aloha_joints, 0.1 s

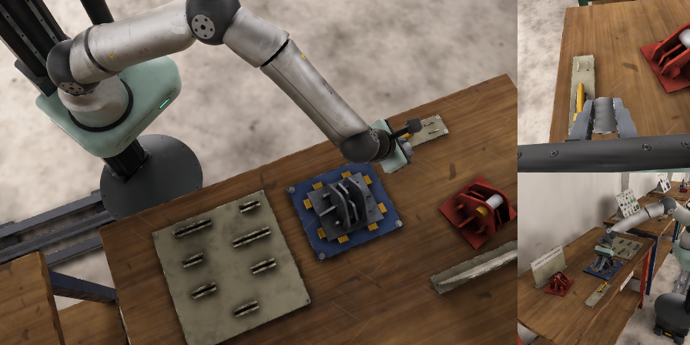R joints -38 53 -30 75 -97 -47 -93, 707 363 119, 34 62 -70, 88 -48 0, 25. Torso joints 530. Camera 693 -165 1045, -21 27 -94, 77 63 0
[-0.660, 0.931, -0.520, 1.305, -1.685, -0.813, -1.629, 0.23, 0.530]

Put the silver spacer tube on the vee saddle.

[-0.614, 0.855, -0.531, 1.403, -1.699, -0.862, -1.701, 0.00, 0.530]
